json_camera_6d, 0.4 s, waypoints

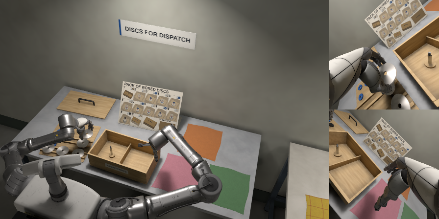R -49 226 1676, -2 73 68, 3 -68 73, 104, tips 9 -10 133, 25 112 135, 6 113 135, -11 113 131. L -478 147 1863, -1 71 70, -40 64 -66, 67, tips 12 -9 134, 26 -92 135, 7 -93 135, -11 -47 60. Base. Camera 1539, 2 -73 -68
{"right": {"position": [-0.049, 0.226, 1.676], "rotation": [-0.999, -0.033, 0.009, 0.029, -0.679, 0.734], "gripper": 0.104, "thumb": [0.009, -0.010, 0.133], "index": [0.025, 0.112, 0.135], "middle": [0.006, 0.113, 0.135], "ring": [-0.011, 0.113, 0.131]}, "left": {"position": [-0.478, 0.147, 1.863], "rotation": [0.918, 0.283, -0.279, -0.397, 0.641, -0.657], "gripper": 0.067, "thumb": [0.012, -0.009, 0.134], "index": [0.026, -0.092, 0.135], "middle": [0.007, -0.093, 0.135], "ring": [-0.011, -0.047, 0.060]}, "base": [0.000, 0.000, 0.000]}

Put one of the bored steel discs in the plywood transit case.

{"right": {"position": [-0.049, 0.227, 1.676], "rotation": [-0.999, -0.034, 0.008, 0.029, -0.679, 0.733], "gripper": 0.104, "thumb": [0.009, -0.010, 0.133], "index": [0.025, 0.112, 0.135], "middle": [0.007, 0.113, 0.135], "ring": [-0.011, 0.113, 0.131]}, "left": {"position": [-0.334, 0.195, 1.831], "rotation": [0.917, 0.282, -0.282, -0.399, 0.640, -0.657], "gripper": 0.053, "thumb": [0.013, -0.024, 0.133], "index": [0.025, -0.084, 0.135], "middle": [0.007, -0.084, 0.134], "ring": [-0.012, -0.047, 0.060]}, "base": [0.000, 0.000, 0.000]}
